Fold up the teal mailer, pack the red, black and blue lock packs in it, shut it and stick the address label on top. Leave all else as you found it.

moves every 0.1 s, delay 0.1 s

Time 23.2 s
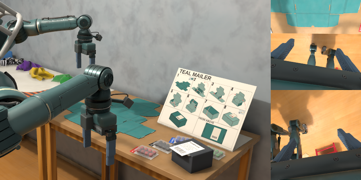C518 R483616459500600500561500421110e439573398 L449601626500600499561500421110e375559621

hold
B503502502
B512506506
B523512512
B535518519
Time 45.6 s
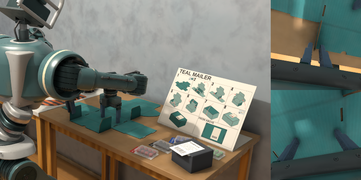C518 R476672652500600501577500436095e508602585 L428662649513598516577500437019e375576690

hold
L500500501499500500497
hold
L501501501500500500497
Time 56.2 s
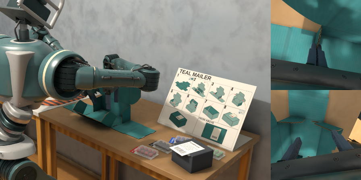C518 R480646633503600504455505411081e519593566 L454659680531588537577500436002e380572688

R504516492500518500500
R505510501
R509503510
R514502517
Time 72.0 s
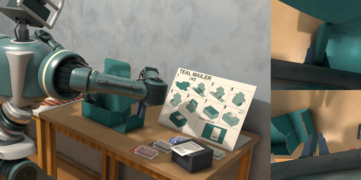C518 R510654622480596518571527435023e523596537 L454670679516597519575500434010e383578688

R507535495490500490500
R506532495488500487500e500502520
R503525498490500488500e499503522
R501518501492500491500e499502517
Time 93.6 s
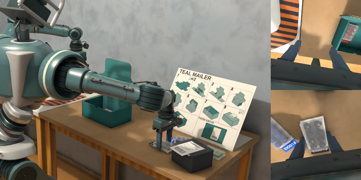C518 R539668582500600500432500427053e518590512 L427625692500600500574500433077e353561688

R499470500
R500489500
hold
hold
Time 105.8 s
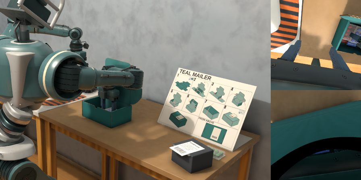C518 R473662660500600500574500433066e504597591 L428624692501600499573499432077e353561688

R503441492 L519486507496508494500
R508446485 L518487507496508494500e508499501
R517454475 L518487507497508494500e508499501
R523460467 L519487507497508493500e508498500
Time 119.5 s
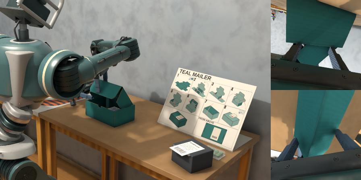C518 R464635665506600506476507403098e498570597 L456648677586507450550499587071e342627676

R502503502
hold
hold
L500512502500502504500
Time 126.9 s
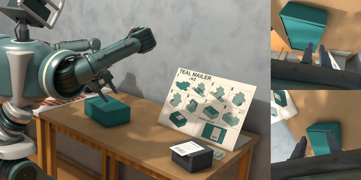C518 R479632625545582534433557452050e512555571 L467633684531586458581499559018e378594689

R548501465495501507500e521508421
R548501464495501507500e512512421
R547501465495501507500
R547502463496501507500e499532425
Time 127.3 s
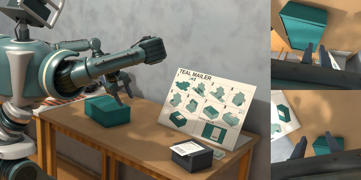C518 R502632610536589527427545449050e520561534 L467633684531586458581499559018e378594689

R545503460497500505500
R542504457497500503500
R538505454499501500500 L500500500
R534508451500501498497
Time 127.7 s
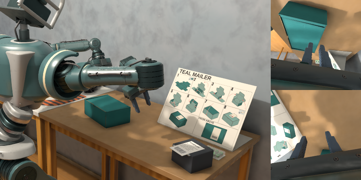C518 R520634592532592524424540448050e515576505 L467633684531586458581499559018e378594689

R530510449502501496497
R526510447503501494500
R522512445505501492500
R519513444506501491500
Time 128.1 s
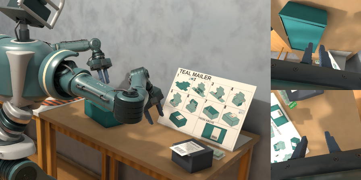C518 R532638570539588528427548451047e495595482 L467633684531586458581499559018e378594689

R517514443506501490500
R516514443506501490497
R516514443507501490500
R515513447507501490500e440498486
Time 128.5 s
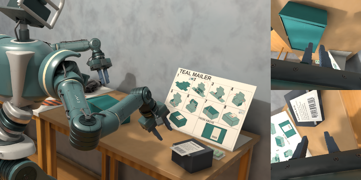C518 R539643547551579535434562457044e465605468 L467633684531586458581499559018e378594689

R510508465504501493500e466491492
hold
hold
hold
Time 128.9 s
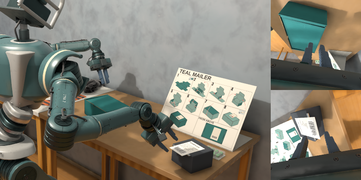C518 R542645538556574538438567460044e456603466 L467633684531586458581500559018e378594689

R510510503500500501497
R520519506500500501493
R521519508
R515513508500500499493
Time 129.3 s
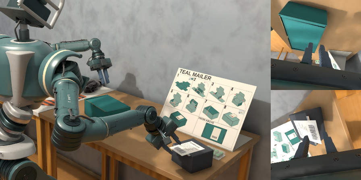C518 R547650540555574538437567460037e461603467 L467633684531586458581499559018e378594689

R507506505e509505504
R502502502500500500493e502504502
hold
R500500500500500500493
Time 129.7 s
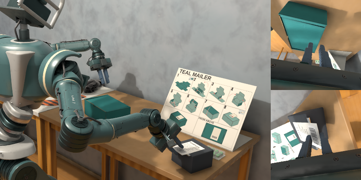C518 R550653541555574538438567460023e465605469 L467633684531586458581499559018e378594689

hold
R502499501500500500494
hold
R503500501500500499496
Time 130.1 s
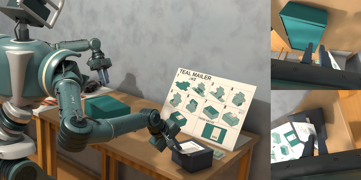C518 R550653541555575538437567460010e465605468 L467633684531586458581499559018e378594689

hold
R500505500500500501497
hold
hold
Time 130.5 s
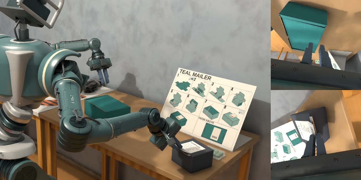C518 R550651542557573539439569460006e465605468 L467633684531586458581499559018e378594689

R500507499
R500507499499500503497
R500507499499500503504
R499511498498500504504
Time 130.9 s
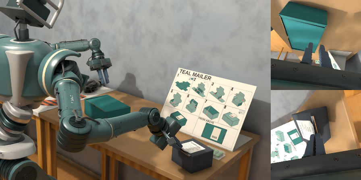C518 R550650542557572539440570460004e464605468 L467633684531586458581499559018e378594689

hold
R499509499498500503504
hold
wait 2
R501500500500501501500
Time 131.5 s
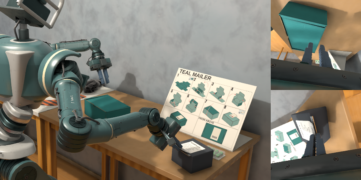C518 R550651542557572539440569460004e464605468 L467633684531586458581499559018e378594689

R503491501501501499500
R506483503501500499504e505499501
R509476505500500500490e512496502
R514469508e518494503
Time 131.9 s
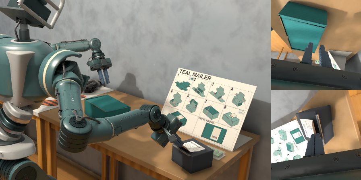C518 R552644543559570540441571461000e466604469 L467633684531586458581499559018e378594689

R514467509e520493504
R510460507e518492504
R504454507e515494504
R493463519e516495505
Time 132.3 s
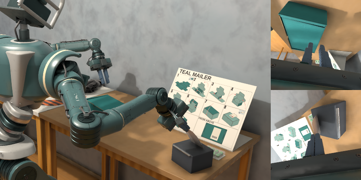C518 R557630546559571540441571462000e472602470 L467633684531586458581499559018e378594689

R483477534500499500500e520492506
R476489546e526490509
R472496552e533488514
R471498554e539484519 L500500499
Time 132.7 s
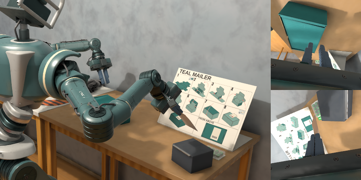C518 R547621564558571540441571461000e485598475 L467633684531586458581499559018e378594689

R471499553500499500500e542480523
R471499553e546475532
R471500553e548471540
R470499552
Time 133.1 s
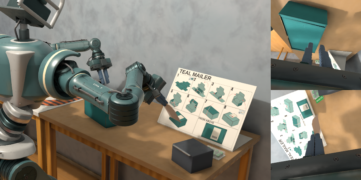C518 R535621586558571541442571460000e504587488 L467633684531586458581499559018e378594689

R468500551500499500500
R466500550 L499500500
R465501549501499500500
R463501548
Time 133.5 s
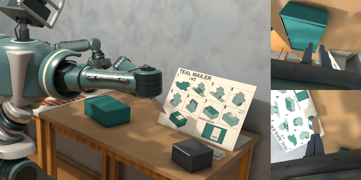C518 R520621607558570542442571460000e519574515 L467633684531586458581499559018e377594689

R461502547500499499500e514477580
R459502546
R459502544
R458503543501499500500
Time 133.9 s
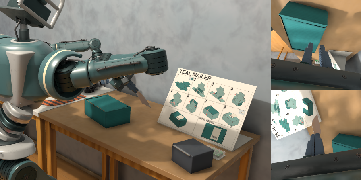C518 R505622624558570542443572460000e522567541 L467633684531586458581499559018e377594689

R457503543e484495570
R457503543e477495567
R456503544500499500500
R457503543
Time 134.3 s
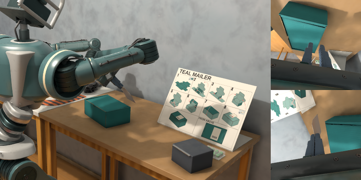C518 R485623643558570543443572460000e512565577 L467633684531586458581499559018e377594689

R459503540500498500500
R474502525
hold
hold
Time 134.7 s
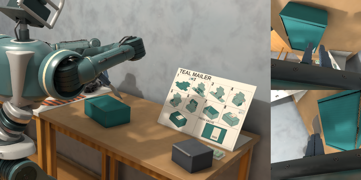C518 R473624654557570543444572459000e503567591 L467633684531586458581499559018e377594689

hold
hold
hold
R500500500 L499499500
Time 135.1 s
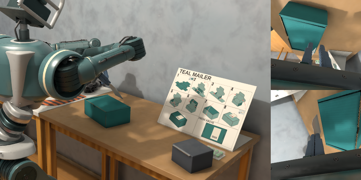C518 R473624654557570544444572459000e503567591 L467633684531586458581499559018e377594689

hold
hold
hold
R504512503501500499500 L505506490
R506523504 L510511481
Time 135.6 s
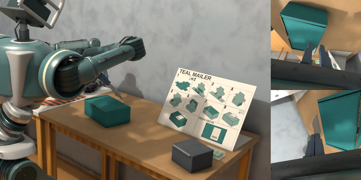C518 R473624654557569544444572459000e503568591 L467633684531586458581499559018e378595689

R500525499501500499500 L512515476
R491518493 L512514477
R486517491 L512513477
R487518491 L513513477
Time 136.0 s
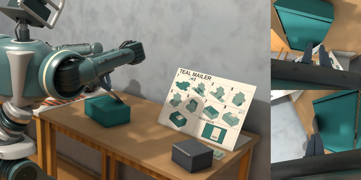C518 R472634653558568545445573460000e502573594 L472639674531586458581499559018e381598688

R489521492 L513512477
R491522493 L513511476e511503495
R493524495 L513510476e511502495
R496523497 L512511478
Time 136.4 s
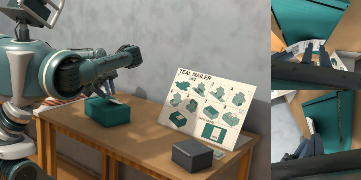C518 R468642650558568545445573460000e500579597 L477644665530586458581500559018e386600685

R498515499 L507512486
L503513495
L500514500
L500513501
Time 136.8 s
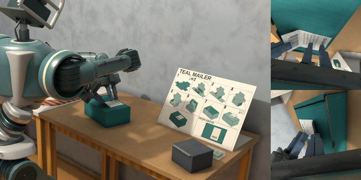C518 R467647650558568545445574460000e499581598 L480649660531586459581499559018e388602684

L500509500
hold
hold
R499502500499500501516
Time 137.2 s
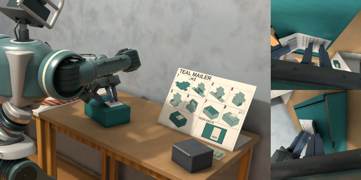C518 R467647650558567545445574461000e499581598 L480650660531585459581499559018e388603684

hold
R500501500
hold
hold
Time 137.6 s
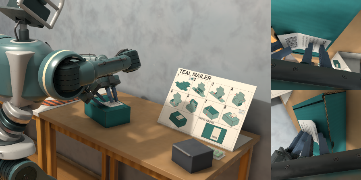C518 R467648649558568545445573460016e499581597 L480650660531585458581499559018e388603684

hold
R497496498
R492490494
R488486492500500500503e494486505
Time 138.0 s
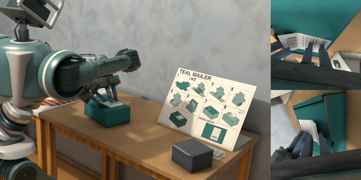C518 R466646649558568545445573460016e499580598 L480650660532585458581499559018e388603684

R487484491e490479507
R496486485498500502512e500478497 L495503497
R513489476495500506500 L486492491
R526491469493500510516 L477487484
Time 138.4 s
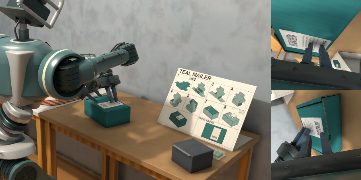C518 R463640643556570544443571459031e500572595 L479649659531586458581499559018e386602685

R529491466492500511500 L471490479
R529491466492500511517 L475504482
R529491466492500511500 L486517490499500500500
R530492467492500511517 L497518497
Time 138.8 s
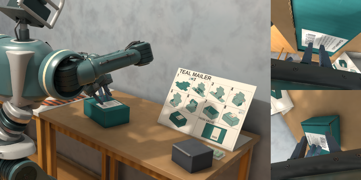C518 R474637631546581536435558452053e513569579 L469647652531586459581499559018e379602687

R530492466492501511500 L500510500
R523494474494501508500e511497450
R511498488497500504500
R503499498
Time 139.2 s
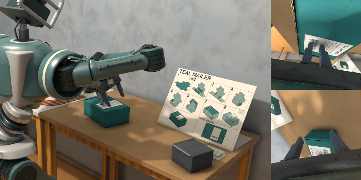C518 R486633617533590527427543447070e522568552 L469650651532585458581499559018e377604687

hold
hold
hold
R501501501
R502501501
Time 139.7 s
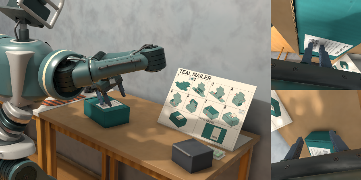C518 R486633617533591526427542446070e522568552 L469650651532585458581499559018e377604687

hold
hold
hold
L497487503500500501503e499489503
L493469508500500501515
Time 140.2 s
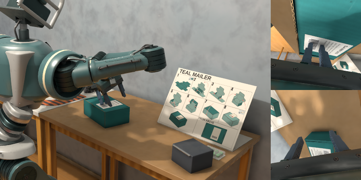C518 R486633617533591526427542446070e522568552 L469650651532585458581499559018e377604687

L485463517
L475474525500500500516
L470482531
L469486531500500500516
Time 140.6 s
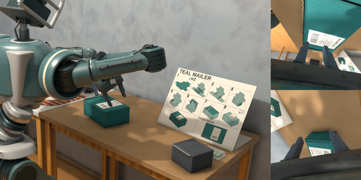C518 R486633617533591526427542446070e522568552 L462638657531585458581499559042e371598690

L470487530
L470488530500500501516
L470488531
L473489529e474491500
